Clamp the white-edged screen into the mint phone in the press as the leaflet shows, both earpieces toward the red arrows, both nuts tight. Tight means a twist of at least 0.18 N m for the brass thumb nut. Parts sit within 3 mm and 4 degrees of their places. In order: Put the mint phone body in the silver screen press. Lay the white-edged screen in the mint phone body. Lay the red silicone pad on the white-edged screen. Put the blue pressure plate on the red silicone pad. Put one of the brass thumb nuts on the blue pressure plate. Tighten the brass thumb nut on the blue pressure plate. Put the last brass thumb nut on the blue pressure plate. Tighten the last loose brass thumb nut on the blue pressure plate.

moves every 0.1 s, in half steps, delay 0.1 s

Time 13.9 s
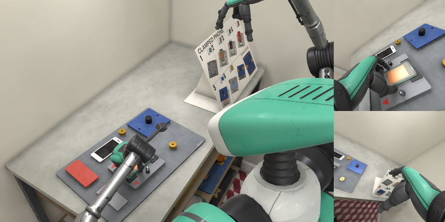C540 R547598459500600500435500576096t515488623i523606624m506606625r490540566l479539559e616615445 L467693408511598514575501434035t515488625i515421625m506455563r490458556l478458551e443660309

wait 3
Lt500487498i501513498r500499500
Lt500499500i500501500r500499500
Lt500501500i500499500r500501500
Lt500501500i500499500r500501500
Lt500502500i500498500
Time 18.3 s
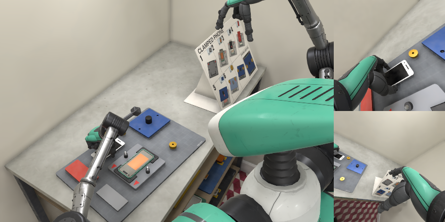C540 R547598459500600500435500576096t515488623i523606624m506606625r490540566l479539559e616615445 L441696427499600500576500435033t515487624i515421625m506456573r490460564l479461558e445659328

L500490500t500489499i501511499m500500497r500500497l501499498
L500474500m500500497l501499498
L501448498m500500497r500500497l500500498e497474505
L504430498500508500500e495466504
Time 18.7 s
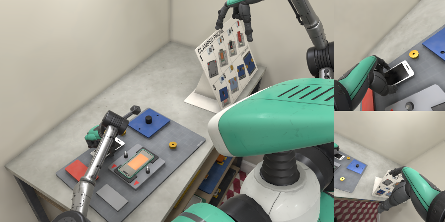C540 R547598459500600500435500576096t515488623i523606624m506606625r490540566l479539559e616615445 L440694427500600500576500435033t515487624i515422625m506456569r490460561l479460555e445658328

L513428494499536502500m500500497r500499497l500500498e491470485
L523438486497570501500
L531462482496594499500m500500497r500499498l500499498
L535484480496606499500
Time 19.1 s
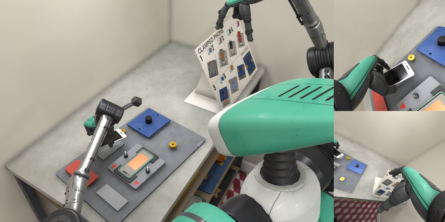C540 R547598459500600500435500576096t515488623i523606624m506606625r490540566l479539559e616615445 L443680426499600499556500417033t515487624i515422625m506456566r490459558l479460553e443652325

L536496481496610499500t501489499m500499498r500499498
L538498482497612498500
L538500482497612498500m500499499r499499499l500499499
L536500481495612497500e510500543
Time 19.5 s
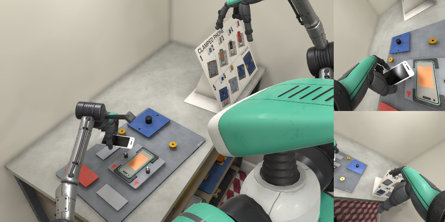C540 R547598459500600500435500576096t515488623i523606624m506606625r490540566l479539559e616615445 L451678422496600496480496402033t515487624i515422625m506455563r490458556l479459552e443654322

L536500481493612496500e517494559
L538500482493612496500e524492573
L541500481493612496500e531490580
L541502481491612496500e537482582
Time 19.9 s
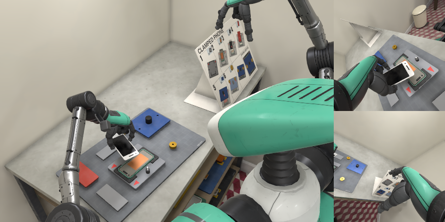C540 R547598459500600500435500576096t515488623i523606624m506606625r490540566l479539559e616615445 L459678418495600496414494449033t515487624i515422625m506455563r490458556l478458551e446653333

L541500481491612496500e538458577
L538502482491610496500e537440567
L533512483491598496500e534432551
L527528484491580496500e531438537
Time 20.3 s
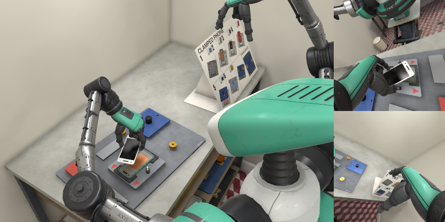C540 R547598459500600500435500576096t515488623i523606624m506606625r490540566l479539559e616615445 L468679414494600494407497537033t515487624i515422625m506455563r490458556l478458551e455642351

L515540491494550498500e522458521
L507544497497522501500e511486512
L501542498e503498502
L500532500e500502500
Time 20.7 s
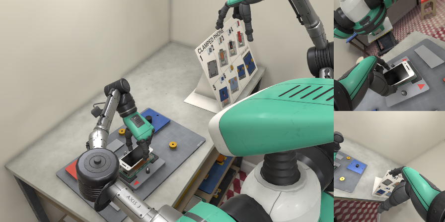C540 R547598459500600500435499576096t515488623i523606624m506606625r490540566l479539559e616615445 L471686413493599493423499564033t515487624i515422625m506455563r490458556l478458551e457637354

L500516500e500502500
L501506498
hold
hold
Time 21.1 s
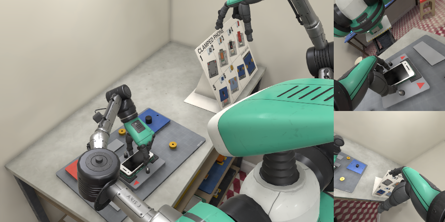C540 R547598459500600500435500576096t515488623i523606624m506606625r490540566l479539559e616615445 L471691413493599493423500564033t515487624i515422625m506455563r490458556l478458551e457637354

L499500497499500497500
L499502497
L499504497
L501504498
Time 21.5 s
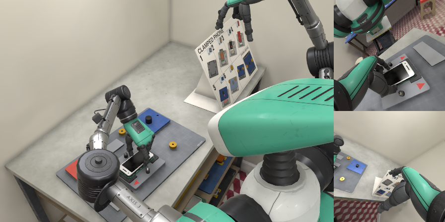C540 R547598459500600500435500576096t515488623i523606624m506606625r490540566l479539559e616615445 L471691412494600492423501564033t515487624i515422625m506455563r490458556l478458551e457637354

hold
L500502500
L500502500
hold
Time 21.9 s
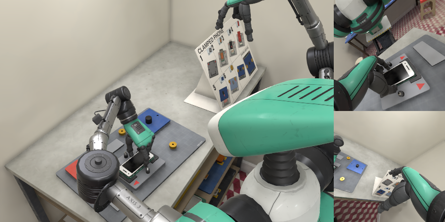C540 R547598459500600500435500576096t515488623i523606624m506606625r490540566l479539559e616615445 L471692412494600492423501564033t515487624i515422625m506455563r490458556l478458551e457638354

hold
Lt501495500i500505500
Lt500499500i500500501
Lt500501500i500499500
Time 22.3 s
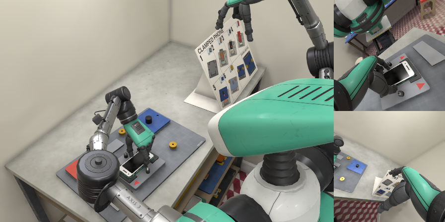C540 R547598459500600500435500576096t515488623i523606624m506606625r490540566l479539559e616615445 L471692412494600492423501564034t515487624i515422626m506455563r490458556l478458551e457638354

Lt500502500i500499500
Lt500502500i500498499
L500498500t500503500i500497500
L501486498503500499500t500503500i500497500
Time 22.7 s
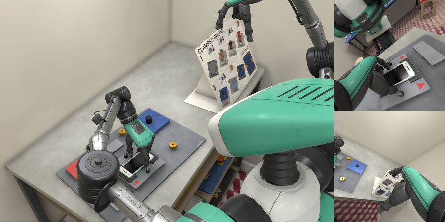C540 R547598459500600500435500576096t515488623i523606624m506606625r490540566l479539559e616615445 L471692412494600492423501564037t515489624i515419626m506455563r490458556l478458551e457638354

L499472497505498496500t500501500i500497500m500501503r500501502l500501502
L495450497507496493500m500500506r500501504l500501503
L483436496510488492500t500502500i500497500m500500506l501502506
L455446492508460495500t500503500i500497500m500500506r500501506l500501504e473478456
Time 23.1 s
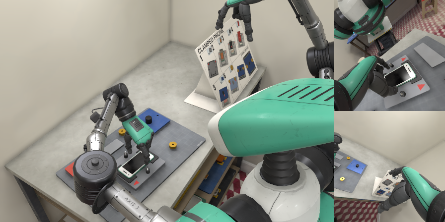C540 R547598459500600500435500576096t515488623i523606624m506606625r490540566l479539559e616615445 L471686412497600496422500563040t515491624i515416626m506456566r490459558l478459553e456636352

L422468487505428496500m500501505l500500503e462486434
L396486484504408498500m500501504r500500504l500500502e456498421
L385496482502396501500r500500502e457506412
L383500481500392500500r500500502l501500501e464504409
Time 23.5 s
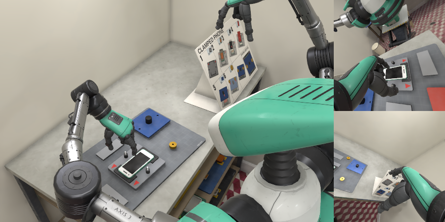C540 R547598459499600500435499576096t515488623i523606624m506606625r490540566l479539559e616615445 L456678410500600500402500521044t515494624i515413626m506456573r490460564l478460557e449633339

L385500482500394500500l501500501e472502415
L394506483502404501500e479504422
L411516487502418501500l500501501e487504432
L439534491502442501500
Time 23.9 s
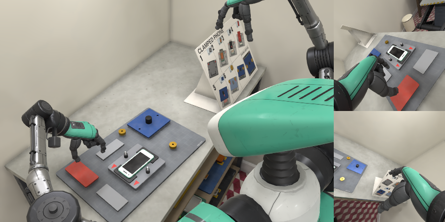C540 R547598459500600500435499576096t515488623i523606624m506606625r490540566l479539559e616615445 L432679405500600499415499447044t515494624i515413626m506456574r490460566l479460559e443634321

L464546496502466501500
L485546497501486503500
L496534499
L500518500500500500500
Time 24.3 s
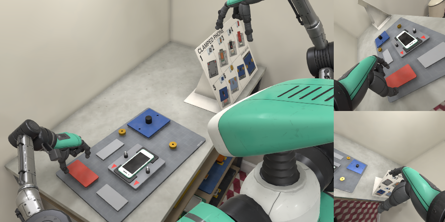C540 R547598459500600500435500576096t515488623i523606624m506606625r490540566l479539559e616615445 L422688403500600499435500424044t515494624i515413626m506456574r490460566l478461559e442637314

hold
hold
hold
L501506498
L501514498
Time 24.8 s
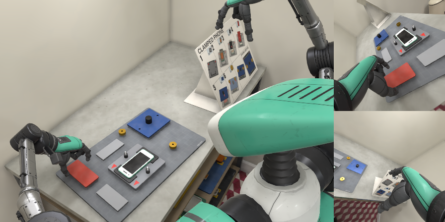C540 R547598459500600500435500576096t515488623i523606624m506606625r490540566l479539559e616615445 L422690403500600499435500424044t515494624i515413626m506456574r490460566l478461559e441638314

L500522500
L500524500502500501500t500498500i500502500
L500520500t500497500l501500500
L501516498t500493500i500506500m500500498r500500498l501499498
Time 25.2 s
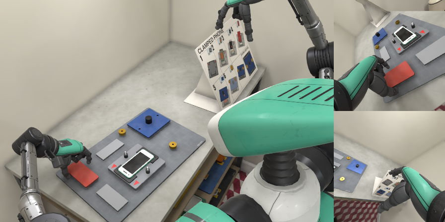C540 R547598459500600500435500576096t515488623i523606624m506606625r490540566l479539559e616615445 L422694403500600500435500424044t515494624i515413626m506456574r490460566l478461559e441640314

Lt500497500i500504500m500500501r501500500l501500500
L502502501t500496500i500504500m500500501r500500501
Lt500497500i500505500r500500501
L500500500t500497500i500505500
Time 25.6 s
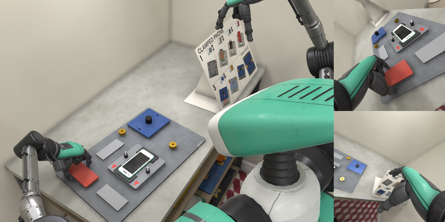C540 R547598459500600500435500576096t515488623i523606624m506606625r490540566l479539559e616615445 L423696403500600500435500424036t515489624i515418626m506456574r490460566l479461559e441641314

Lt500497500i500501500
Li500503500
Lt501493499i501508499m500500497r500500497l500500498
L500498500t501492499i501509499
L500488500t500491499i501510499m500500497r500500497l501500497
